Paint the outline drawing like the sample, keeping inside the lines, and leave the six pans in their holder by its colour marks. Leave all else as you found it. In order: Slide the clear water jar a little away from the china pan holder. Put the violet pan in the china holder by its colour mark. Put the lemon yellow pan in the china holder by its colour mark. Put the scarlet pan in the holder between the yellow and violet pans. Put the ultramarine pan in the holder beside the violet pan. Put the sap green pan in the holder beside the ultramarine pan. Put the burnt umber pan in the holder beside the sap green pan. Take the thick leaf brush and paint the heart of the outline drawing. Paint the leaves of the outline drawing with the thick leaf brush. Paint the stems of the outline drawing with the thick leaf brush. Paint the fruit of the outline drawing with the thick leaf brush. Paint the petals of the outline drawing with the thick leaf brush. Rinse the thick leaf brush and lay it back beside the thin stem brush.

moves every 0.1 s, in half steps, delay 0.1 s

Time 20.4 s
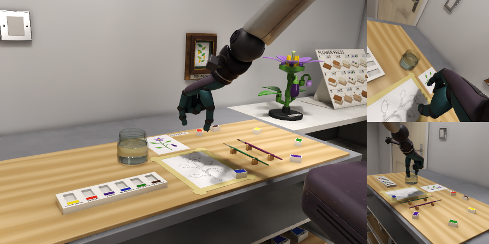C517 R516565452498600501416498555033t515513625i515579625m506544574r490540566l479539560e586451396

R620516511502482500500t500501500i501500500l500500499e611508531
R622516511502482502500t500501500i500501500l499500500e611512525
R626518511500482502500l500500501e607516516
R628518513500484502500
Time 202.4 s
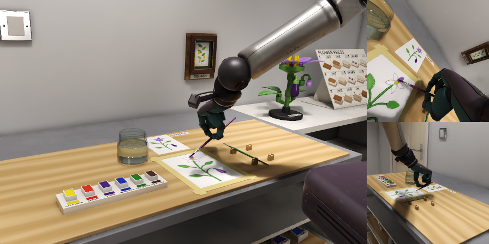C517 R525579467522596516449498586000t517537606i519553609m507544565r490542558l479540553e602478431

R502504496
R502508496
R504510498
R504508500
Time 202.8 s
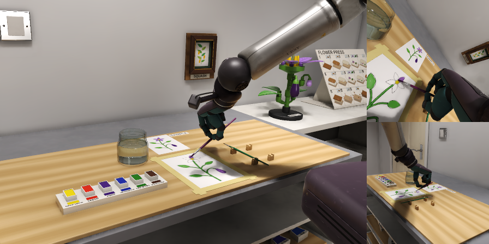C517 R525580467522596516449498586000t517537606i519553609m507544565r490542558l479540553e602478431

R500504504
R494500506
R486498505
R482498501
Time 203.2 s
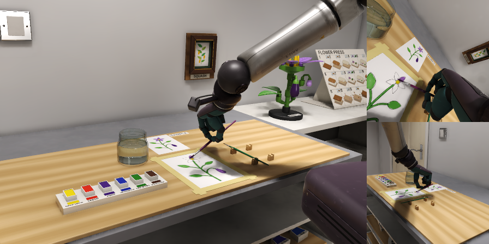C517 R524581468522596516449498586000t517537606i519553609m507544565r490542558l479540553e601479432

R480498495
R482498489
R494498488
R509498486
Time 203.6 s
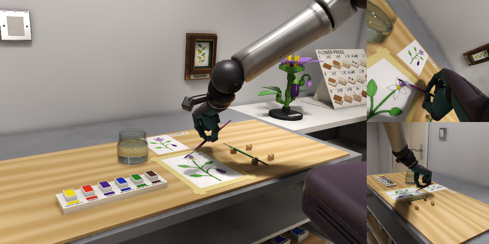C517 R521581467522596516449498586000t517537606i519553609m507544565r490542558l479540553e598480433

R518498489e514498501
R520498491
R520500497
R520500501
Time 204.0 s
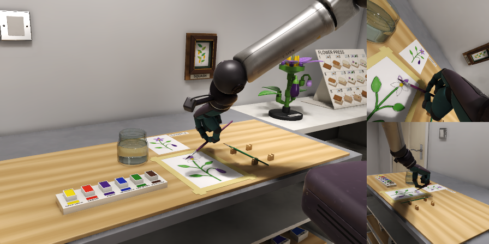C517 R523581465522596516449498586000t517537606i519553609m507544565r490542558l479540553e600479432

R514498507
R508498510
R496498512
R486500507
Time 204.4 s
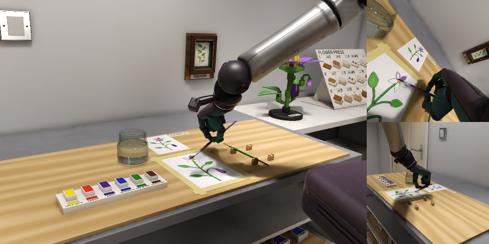C517 R525581467522596516449498586000t517537606i519553609m507544565r490542558l479540553e601479432

R478498499
R478498493
R492498488
R510498488
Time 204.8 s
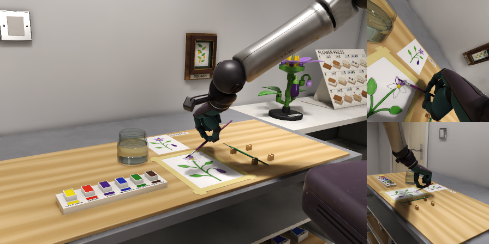C517 R522581467522596516449498586000t517537606i519553609m507544565r490542558l479540553e599480433

R520498491
R520498495
R516498501
R512498506
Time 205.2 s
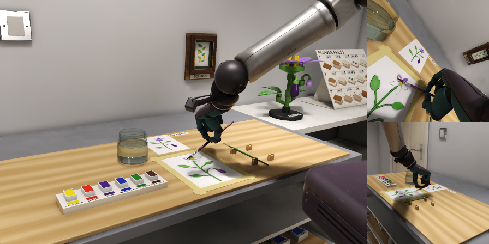C517 R524581466522596516449498586000t517537606i519553609m507544565r490542558l479540553e600479432

R502498508
R492498508
R482498501
R482498495
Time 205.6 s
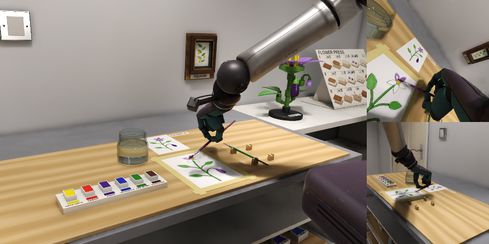C517 R524581467522596516449498586000t517537606i519553609m507544565r490542558l479540553e600479432

R496498492
R512500490e510502500
R520498495
R516498499
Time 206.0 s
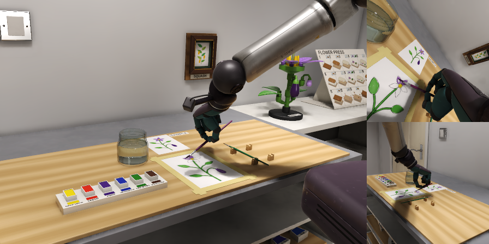C517 R523581466522596516449498586000t517537606i519553609m507544565r490542558l479540553e600479432

R502498502
R490498504
R496498502
R508498498
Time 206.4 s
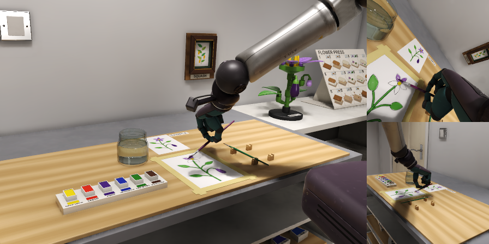C517 R523581467522596516449498586000t517537606i519553609m507544565r490542558l479540553e600479432

R512490496
R506480496
R496458496502500498500
R486440493504498492500
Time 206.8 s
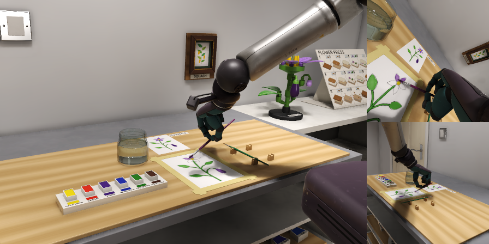C517 R524579467522596516449498586000t517537606i519553609m507544565r490542558l479540553e601477431

R468428489513494483500e467470477
R449428484519490475500
R437430481523488469500
R433432481525488467500
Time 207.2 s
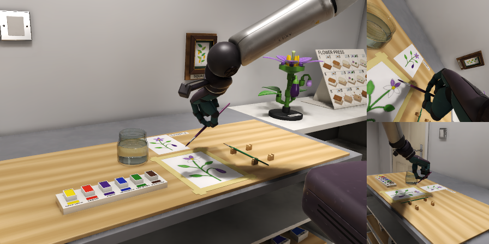C517 R518567465532591525445497583000t517537606i519553609m507544565r490542558l479540553e592472426

R435432481525488467500
R437432481525488467500
R433434481525488469500
R425440481523488471500
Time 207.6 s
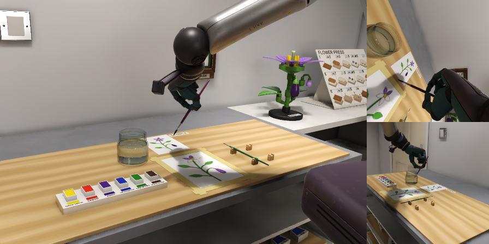C517 R506554463547578541438497578000t517537606i519553609m507544565r490542558l479540553e577470422

R415458481519492477500
R411478482513494485500
R417494485
R428502487e436542497
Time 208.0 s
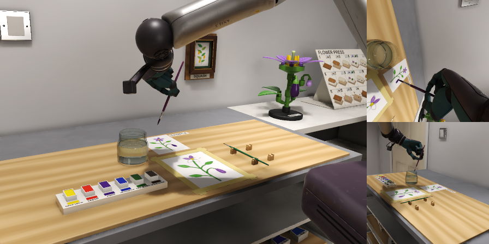C517 R490547460555566551434497575000t517537606i519553609m507544565r490542558l479540553e561475419

R456504492
hold
R498498498502500500500
hold
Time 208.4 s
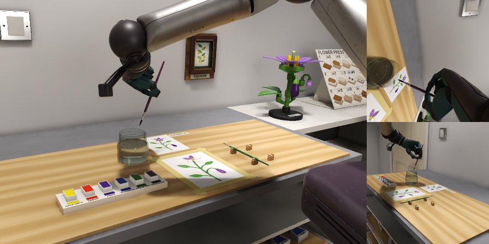C517 R483548459555566551434497575000t517537606i519553609m507544565r490542558l479540553e557479419

hold
R494518492
R489540486
R483558479
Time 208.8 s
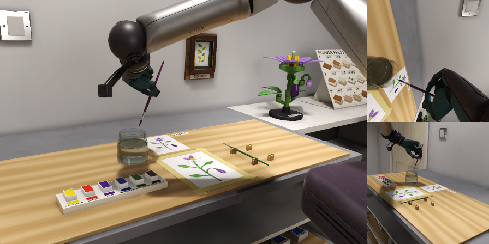C517 R482548459555565552434497575000t517537606i519553609m507544565r490542558l479540553e556479419

R481562479
R481558479
R485550481
R490532488
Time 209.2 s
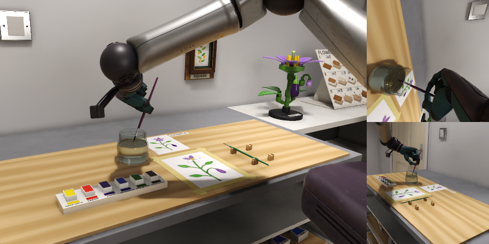C517 R478561455555565552434497575000t517537606i519553609m507544565r490542558l479540553e548487419

R498510494
R510476506
R519446515
R529422521
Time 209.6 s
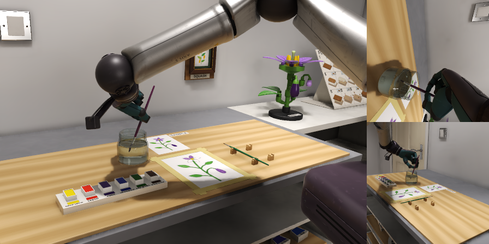C517 R478561455555565552434497575000t517537606i519553609m507544565r490542558l479540553e549486419

R529416515
R515434473e520468489
R497462426498500502500
R488496395492504510500
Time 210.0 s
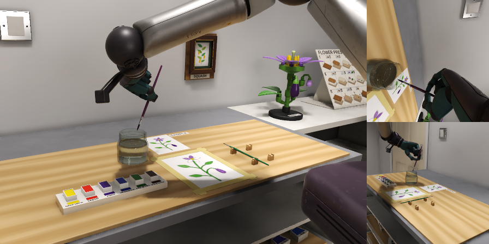C517 R482549454555566552434497575000t517537606i519553609m507544565r490542558l479540553e554479417

R492520394485508521500
R502538404479512529500
R506546414475512531500
R507550418473514533500
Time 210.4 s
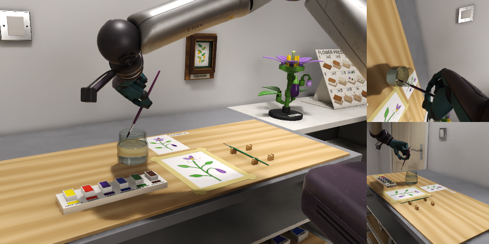C517 R480553436548577543438495578000t517537606i519553609m507544565r490542558l479540553e553478416

R507552420473512533500
R509552420473514533500
R507552422475512533500e507518522
R507554436479510527500
